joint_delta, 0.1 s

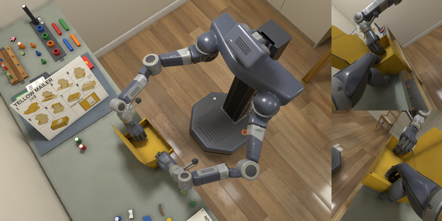R joints 22 84 -74 39 111 -86 -76, 613 -119 896, 0 2 -100, -5 100 2, 52, tips 15 12 125, 21 80 125, 4 78 124, -13 75 122, -27 77 109. L joints 33 79 -77 57 123 -71 -69, 589 84 905, 3 -30 -95, -9 95 -30, 5, tips 15 -40 121, 20 -59 124, 4 -61 123, -13 -63 120, -28 -65 109. Torso joints 480. Base. Camera 680 344 2372, -16 -30 -94, -80 59 -5

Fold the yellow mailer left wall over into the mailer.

R496496493499493503497486t501507499i501498500m500500500r500500500l500500500 L482529480500473499540495t503484494i500510496m500505499r500500501l500503500 B500500500
